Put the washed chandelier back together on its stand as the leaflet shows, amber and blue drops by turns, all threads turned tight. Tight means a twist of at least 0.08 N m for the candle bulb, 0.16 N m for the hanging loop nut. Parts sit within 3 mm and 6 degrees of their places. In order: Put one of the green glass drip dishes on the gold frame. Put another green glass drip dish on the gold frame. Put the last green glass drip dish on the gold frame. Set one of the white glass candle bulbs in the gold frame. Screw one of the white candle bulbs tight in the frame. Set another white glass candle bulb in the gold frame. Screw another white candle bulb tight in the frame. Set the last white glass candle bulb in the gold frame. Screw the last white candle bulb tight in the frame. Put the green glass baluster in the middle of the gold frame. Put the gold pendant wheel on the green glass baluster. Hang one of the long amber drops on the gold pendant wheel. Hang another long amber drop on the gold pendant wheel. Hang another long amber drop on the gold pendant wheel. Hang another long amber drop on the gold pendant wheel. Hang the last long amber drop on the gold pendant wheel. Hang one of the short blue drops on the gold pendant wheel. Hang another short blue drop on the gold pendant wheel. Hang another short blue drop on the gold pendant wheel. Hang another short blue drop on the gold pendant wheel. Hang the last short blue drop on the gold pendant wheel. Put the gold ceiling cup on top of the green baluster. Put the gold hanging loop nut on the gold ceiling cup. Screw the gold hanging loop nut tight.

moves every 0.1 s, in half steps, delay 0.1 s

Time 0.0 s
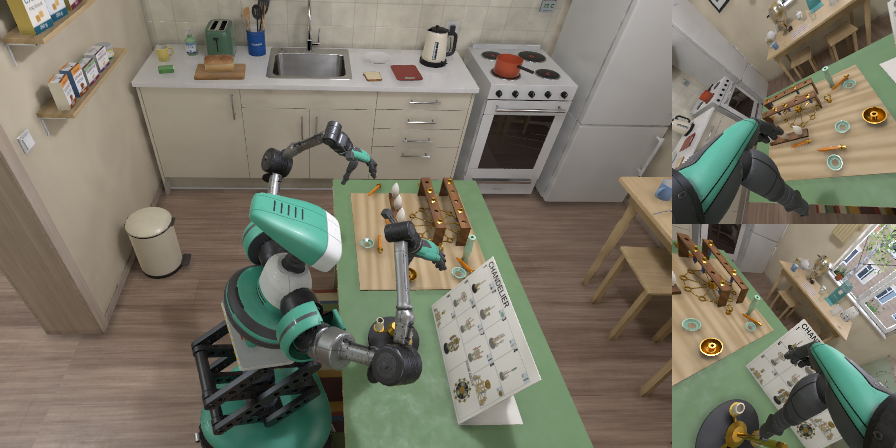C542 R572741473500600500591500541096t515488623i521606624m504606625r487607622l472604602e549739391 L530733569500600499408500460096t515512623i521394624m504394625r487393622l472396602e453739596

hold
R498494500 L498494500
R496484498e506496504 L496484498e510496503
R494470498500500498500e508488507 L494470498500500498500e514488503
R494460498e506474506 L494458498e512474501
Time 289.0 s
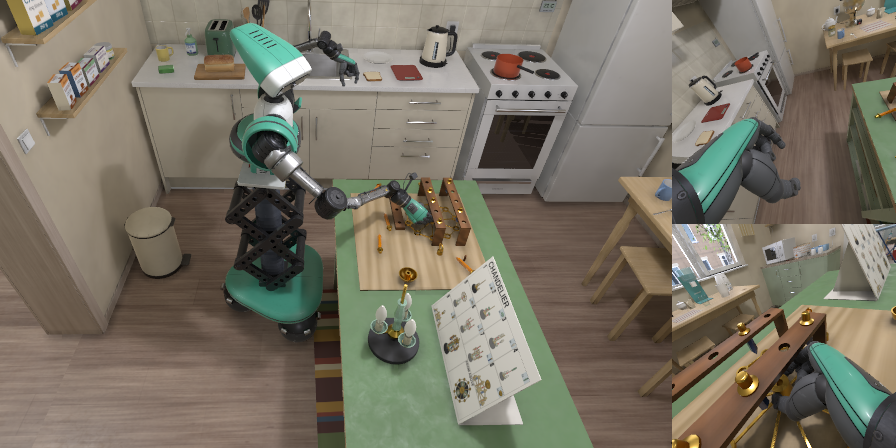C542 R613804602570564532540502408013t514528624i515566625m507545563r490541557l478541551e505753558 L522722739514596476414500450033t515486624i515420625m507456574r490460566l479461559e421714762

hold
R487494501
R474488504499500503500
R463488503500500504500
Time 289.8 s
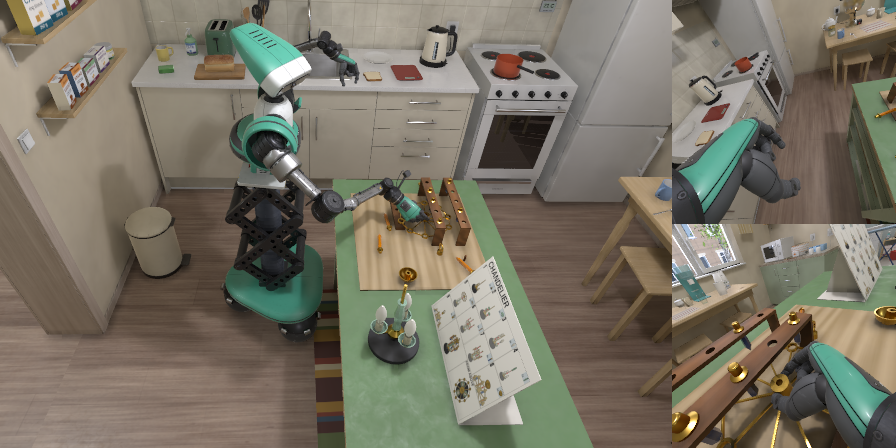C542 R603802603568566532540503408013t515528624i515566625m507545563r490542556l478542551e501754551 L522722739514596476414500450033t515486624i515420625m507456574r490460566l479461559e421714762

R454498497
R454498497
R454498497
R454498497
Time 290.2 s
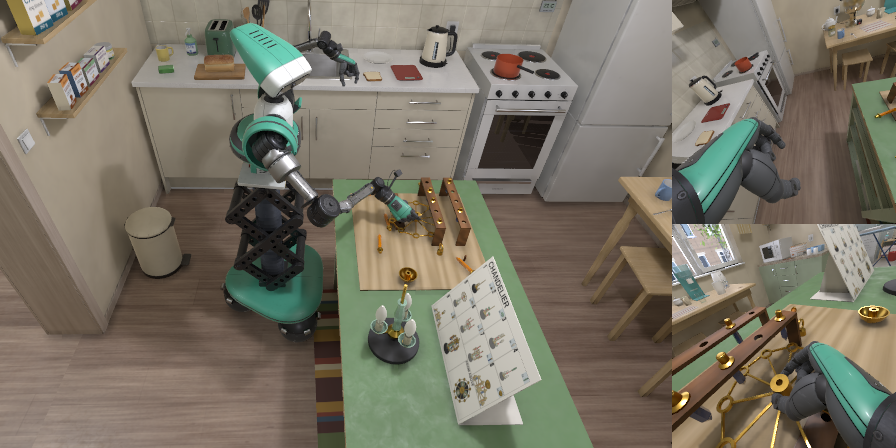C542 R594802602568566531540502408013t515528624i515566625m507545563r490542556l478542551e497754546 L522722739514596476414500450033t515486624i515420625m507456574r490460566l479461559e421714762

R454498497
R454496497e484494477
R454494497
R453486495501500497500
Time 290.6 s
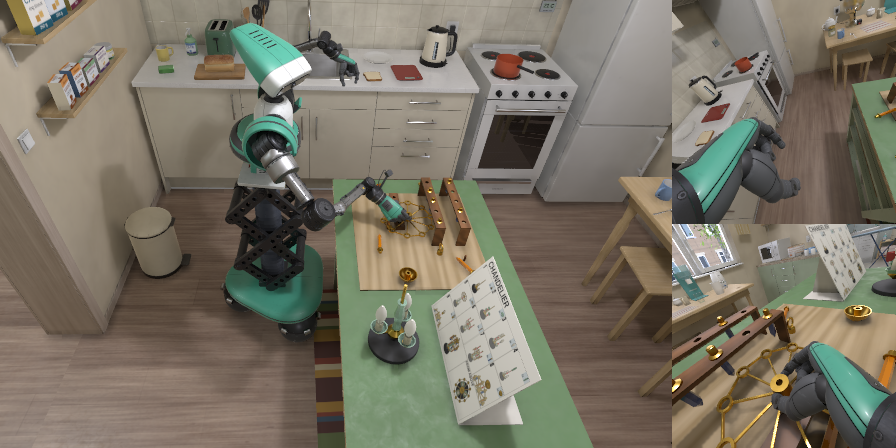C542 R584802602568566531540503408013t515528624i515566625m507545563r490542556l478542551e494754541 L522722739514596476414500450033t515486624i515420625m507456574r490460566l479461559e421714762

R451482496
R454472492500500496500
R460466487500500496500
R475462469
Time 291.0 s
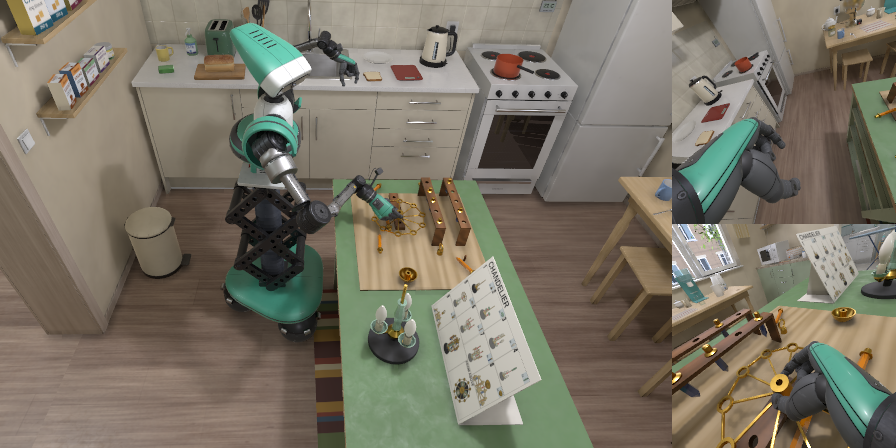C542 R576798601569565531540502408013t515528624i515566625m507545563r490542556l478542551e490753537 L522722739514596476414500450033t515486624i515420625m507456574r490460566l479461559e421714762

R488460449e475462454
R497452428e468450445
R498446413e456438438
R497442404500498500500e447432438
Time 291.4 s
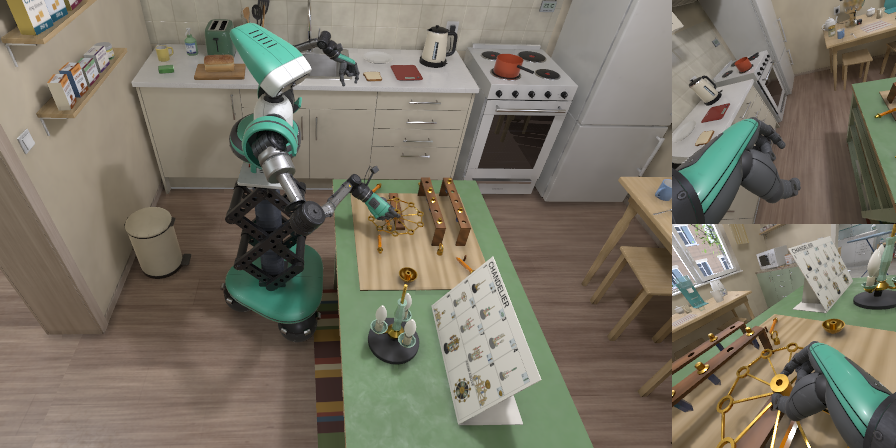C542 R572789589570564531540501408013t515528624i515566625m507545563r490542556l478542551e482744525 L522722740514596476414500450033t515486624i515420625m507456574r490460566l479461559e421714762

R496438403e443426443
R495438401500498500500
R495438401500496500500
R497438400500494500500
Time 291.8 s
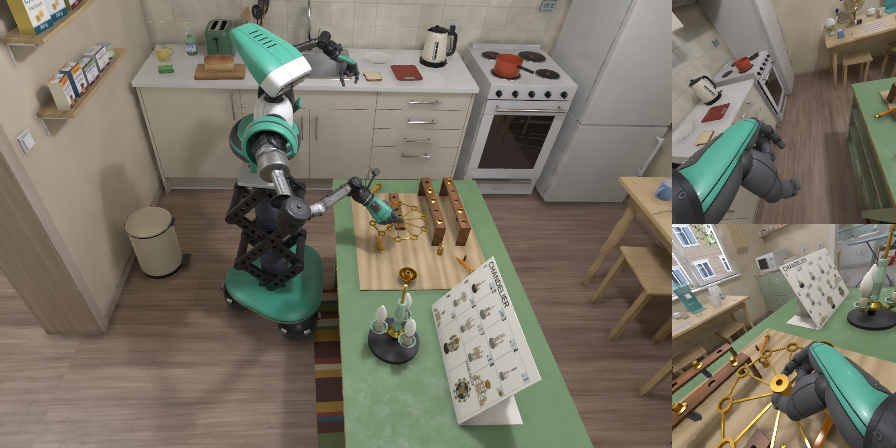C542 R572777569570564532541501409013t515528624i515566625m507545563r490542556l478542551e469729514 L522722739514596476414500450033t515486624i515420625m507456574r490460566l479461559e421714762

R497438400500494500500
R497438400500496500500
R495440401498496501500
R494440399497494499500
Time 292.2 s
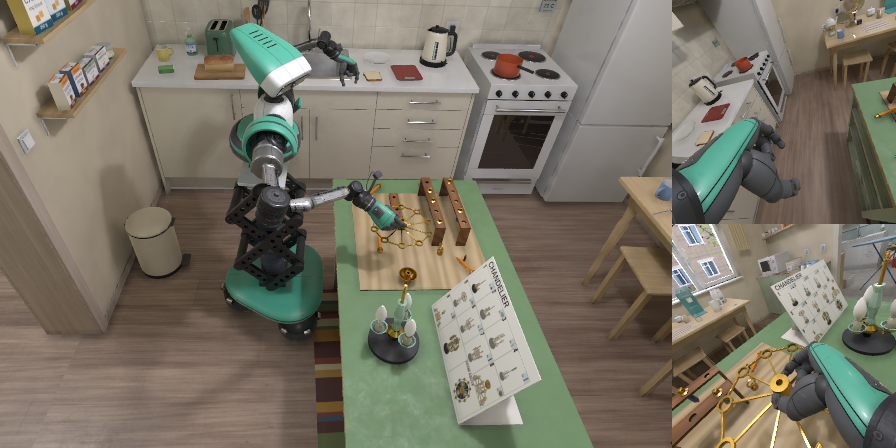C542 R571765549568564535545502411013t515528624i515566625m507545563r490542556l478542551e455714510 L522722739514596476414500450033t515486624i515420625m507456574r490460566l479461559e421714762

R494438399499494498500
R494440399500494500500
R494442399
R491444398498496501500
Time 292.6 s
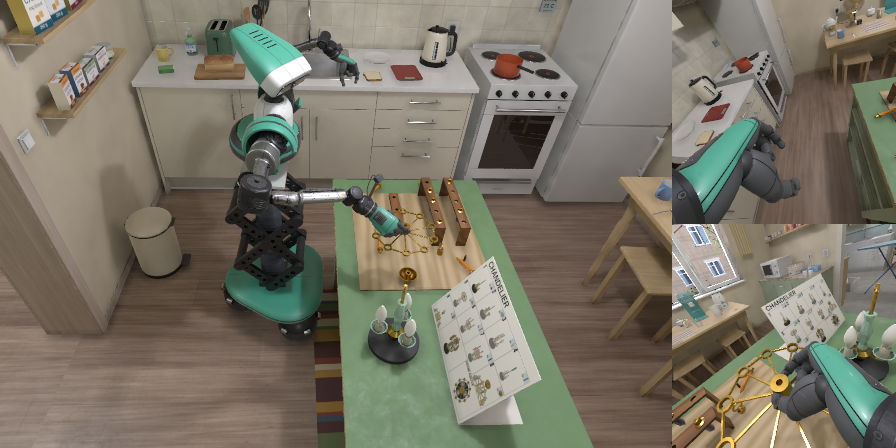C542 R570753528567564538549501413013t515528624i515566625m507545563r490542556l478542551e444705511 L522722739514596476414500450033t515486624i515420625m507456574r490460566l479461559e421714762

R491442398498494501500e467470508
R492442400e481476507
R492442400500496500500e487480505
R489444399
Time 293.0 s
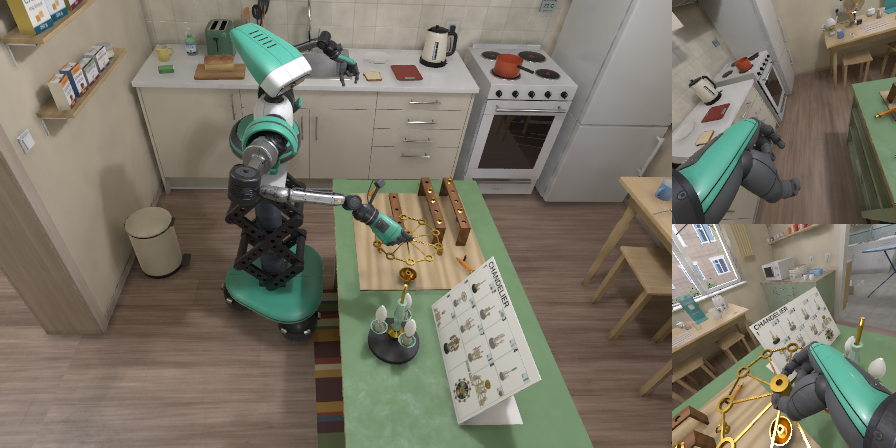C542 R569742508566564539551500414013t515528624i515566625m507545563r490542556l478542551e439699512 L522722739514596476414500450033t515486624i515420625m507456574r490460566l479461559e421714762

R488444398499498498500
R487448396
R487450396
R486456394
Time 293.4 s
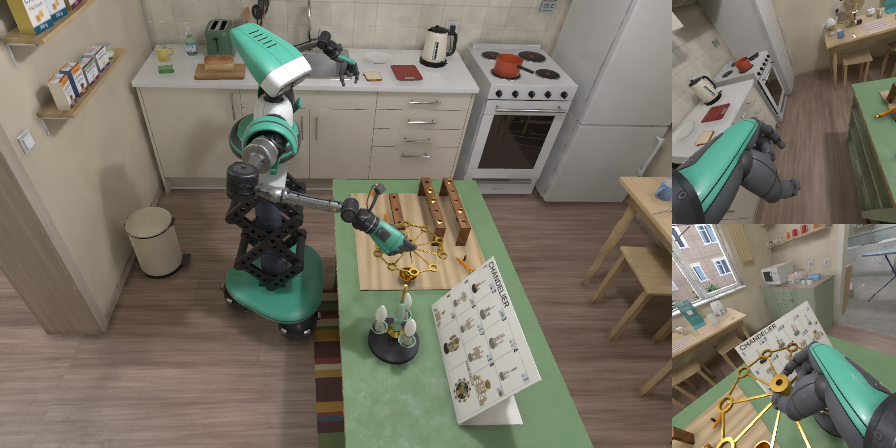C542 R567733489566564540552500415013t515528624i515566625m507545563r490542556l478542551e439699512 L522722739514596476414500450033t515486624i515420625m507456574r490460566l479461559e421714762

R486462397
R483474401
R485490411
R485516432
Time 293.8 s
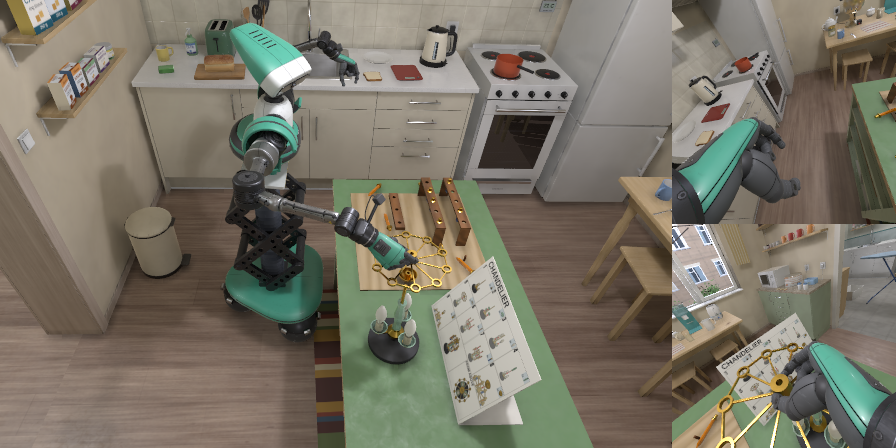C542 R563725466565564540553500415013t515528624i515566625m507545563r490542556l478542551e447707510 L522722739514596476414500450033t515486624i515420625m507456574r490460566l479461559e421714762

R489530453
R493524476
R498508492
hold
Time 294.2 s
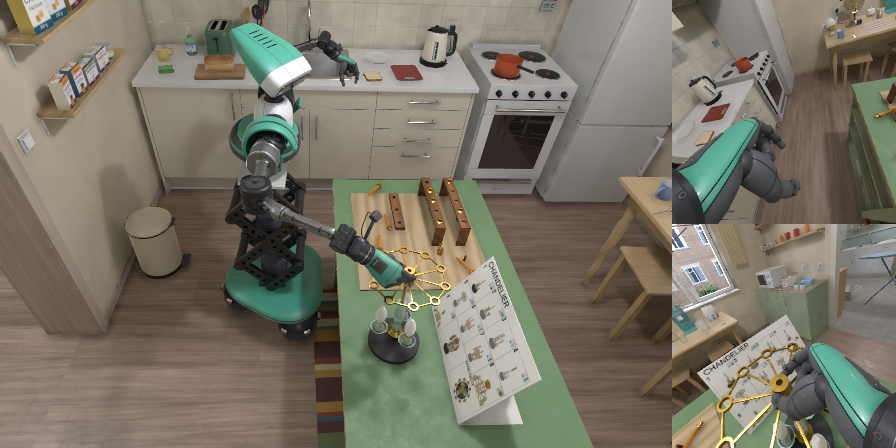C542 R562730457566564540552500415013t515528624i515566625m507545563r490542556l478542551e450709510 L522722739514596476414500450033t515486624i515420625m507456574r490460566l479461559e421714762

hold
R498498501
R497504499
R499516498
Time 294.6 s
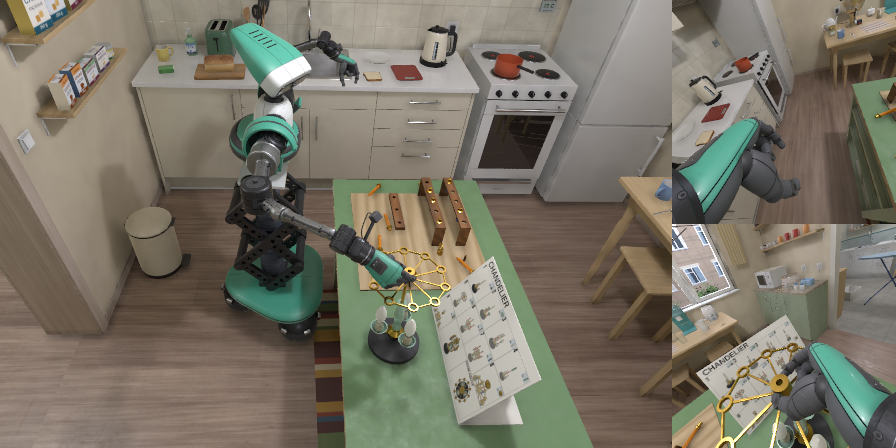C542 R562730457566564540552499415013t515528624i515566625m507545563r490542556l478542551e450709510 L522722739514596476414500450033t515486624i515420625m507456574r490460566l479461559e421714762

R499520498
hold
hold
hold
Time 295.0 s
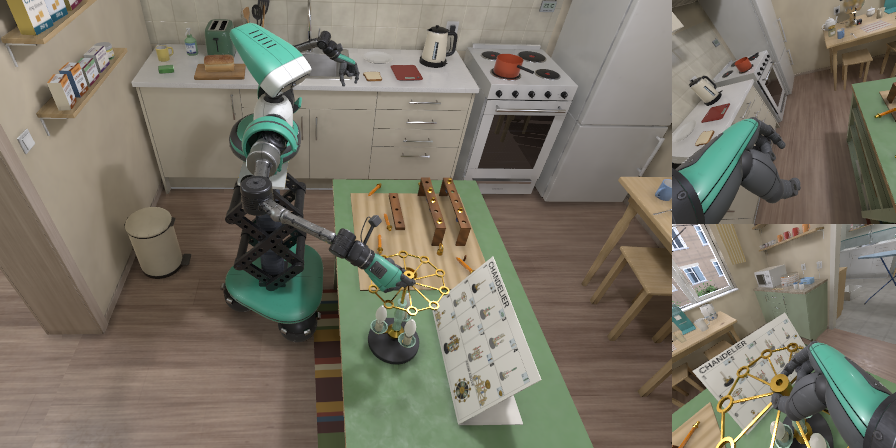C542 R562733457566564540552499415013t515528624i515566625m507545563r490542556l478542551e449709510 L522722739514596476414500450033t515486624i515420625m507456574r490460566l479461559e421714762

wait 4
R499498503
hold
hold
R498496501
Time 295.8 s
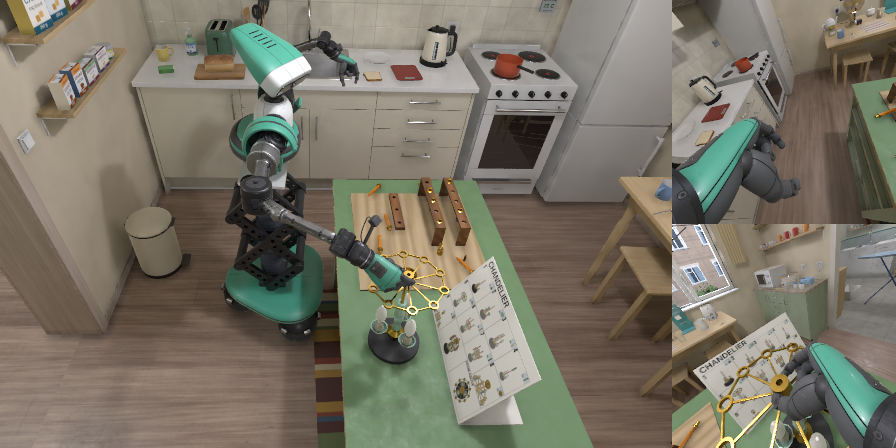C542 R562733457566564540552499415013t515528624i515566625m507545563r490542556l478542551e449709510 L522722739514596476414500450033t515486624i515420625m507456574r490460566l479461559e421714762

hold
hold
R496504498
R495512496503498501500
R495518496
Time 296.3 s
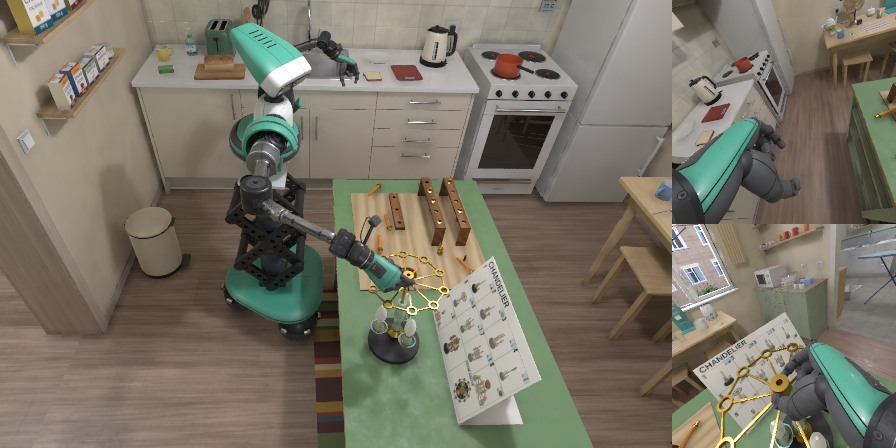C542 R561734457566564540552500415013t515528624i515566625m507545563r490542556l478542551e449709510 L522722739514596476414500450033t515486624i515420625m507456574r490460566l479461559e421714762

R499518498
R498520501
R498516501
R498508501
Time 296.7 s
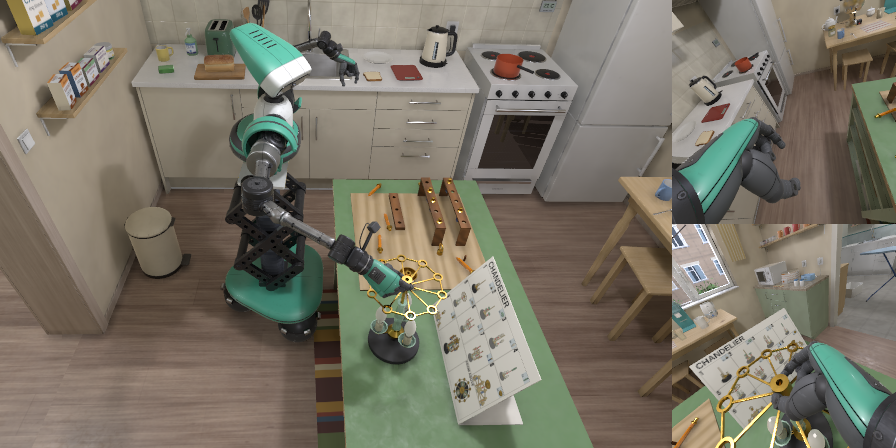C542 R561739457565564541553501415013t515528624i515566625m507545563r490542556l478542551e450709510 L522722739514596476414500450033t515486624i515420625m507456574r490460566l479461559e421714762

hold
hold
hold
hold
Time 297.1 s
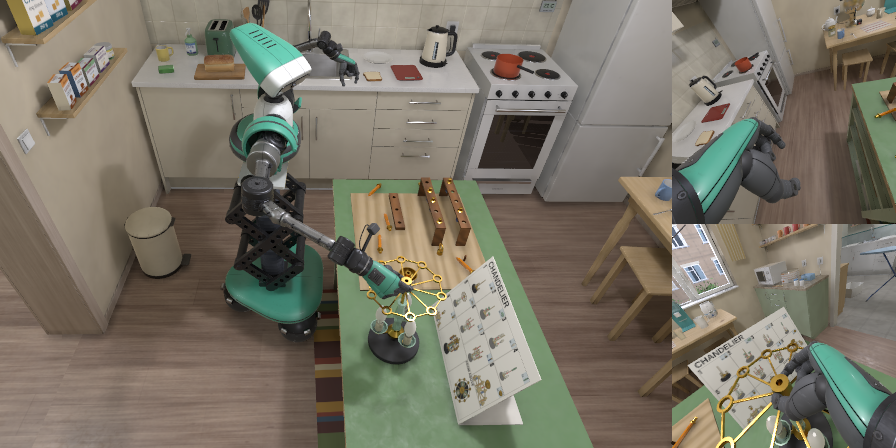C542 R561739457565564541553501415013t515528624i515566625m507545563r490542556l478542551e450709510 L522722739514596476414500450033t515486624i515420625m507456574r490460566l479461559e421714762

R500510500
R501526502497500499500
R501546502
R498556501
R498558501
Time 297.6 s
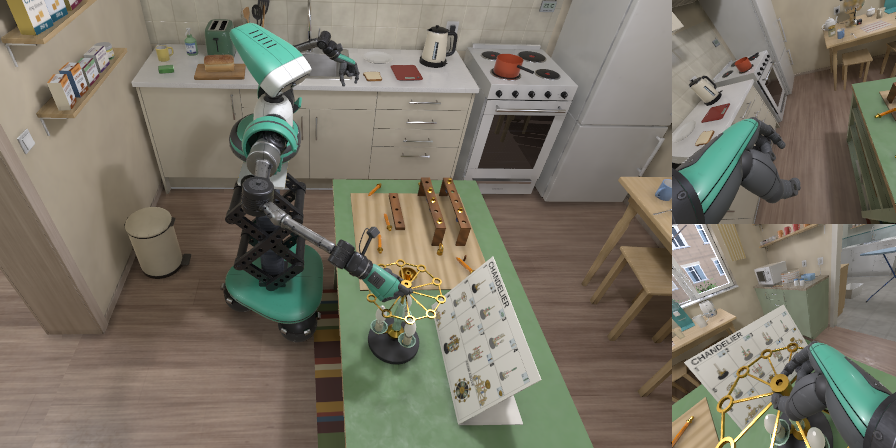C542 R561746457565564540553500415013t515528624i515566625m507545563r490542556l478542551e450710510 L522722739514596476414500450033t515486624i515420625m507456574r490460566l479461559e421714762

R498550501
R498538501
R498524501
R498512501
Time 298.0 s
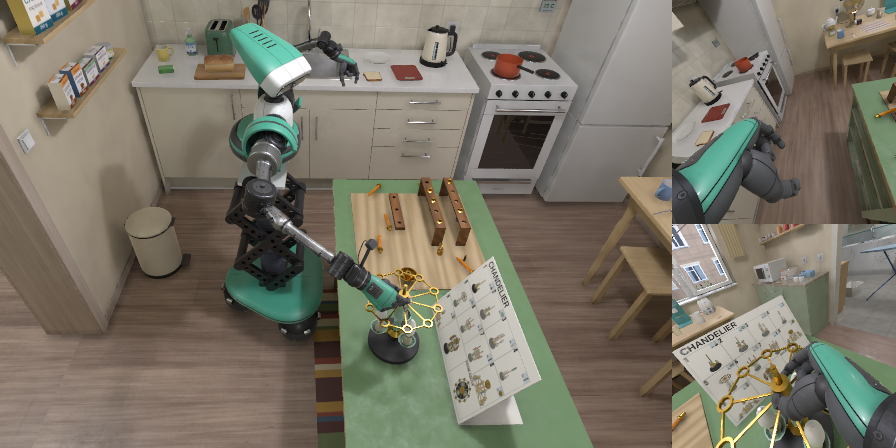C542 R561756457565564540553499415013t515528624i515566625m507545563r490542556l478542551e451712510 L522722739514596476414500450033t515486624i515420625m507456574r490460566l479461559e421714762

hold
R500498500
R500498500
hold
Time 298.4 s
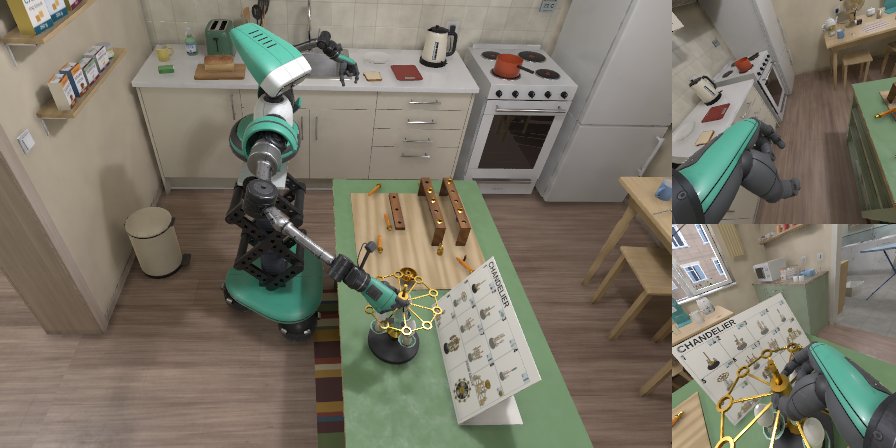C542 R561757457565564540553499415014t515527624i515567625m507545563r490542556l478542551e452712510 L522722739514596476414500450033t515486624i515420625m507456574r490460566l479461559e421714762

Rt501511497i501490497
Rt499500500i500499500
Rt500499500i500501500
Rt500499500i500501500
R500500500t500498500i500502500
Rt500498500i500502500
Rt501491500i501508500m500499504r500500503l500498503
Rt500493500i500507500m500498507r500499504l500499503
Rt500494500i500505500m500498508r500498508l501498506
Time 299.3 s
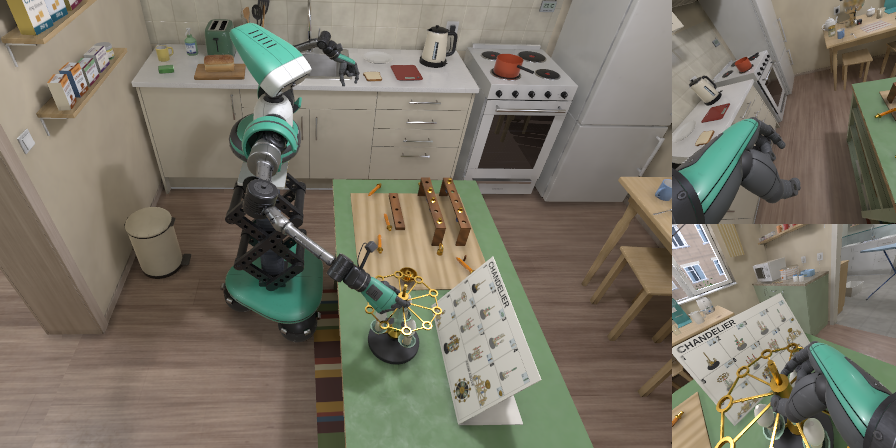C542 R561757457565564540553499415023t515521624i515573625m507544565r490542557l478541552e452712510 L522722739514596476414500450033t515486624i515420625m507456574r490460566l479461559e421714762

Rt500498500m500500506l501500504
Rm499501504l500500503
Rr500500502l500500502
R497492499m500500502r500500502
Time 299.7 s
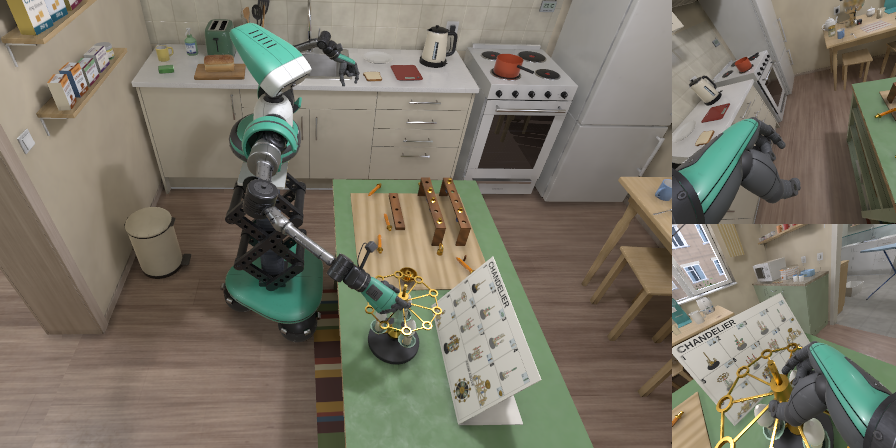C542 R561757457565564540553499415028t515517624i515576625m506544573r490540564l478540557e452712510 L522722739514596476414500450033t515486624i515420625m507456574r490460566l479461559e421714762

R491480496
R485460490500498500500l500500501
R478442487498496501500
R476424486498490504500l500499501
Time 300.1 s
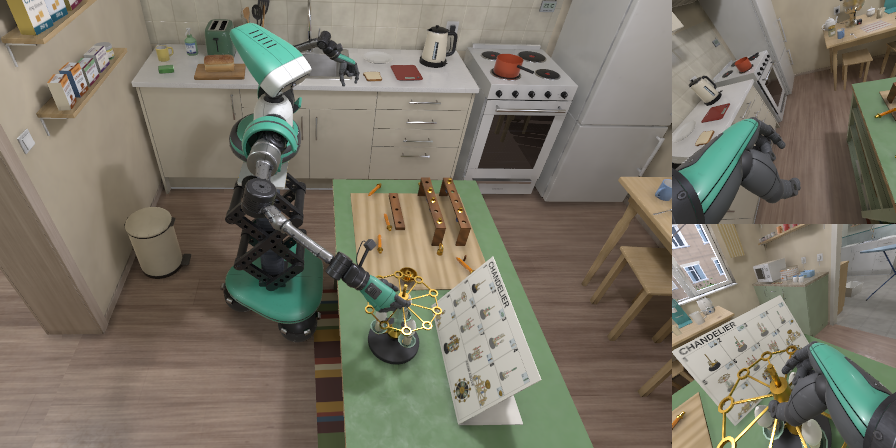C542 R559751456565564541553499415028t515517624i515576625m506543574r490540566l478540559e450710510 L522722739514596476414500450033t515486624i515420625m507456574r490460566l479461559e421714762

R477412493495482508500l501499501
R483416507493478509500
R488432528493478509500
R494458552493478509500
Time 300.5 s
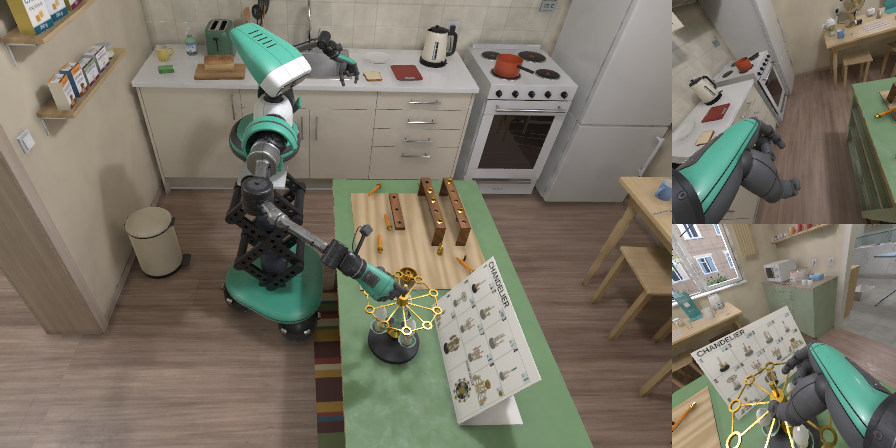C542 R555735456557569545563499422028t515517624i515576625m507543574r490540566l479539560e450709510 L522722739514596476414500450033t515486624i515420625m507456574r490460566l479461559e421714762

R499484577493474509500
R503510596492470510500
R505528604489468509500
R506542605489466509500
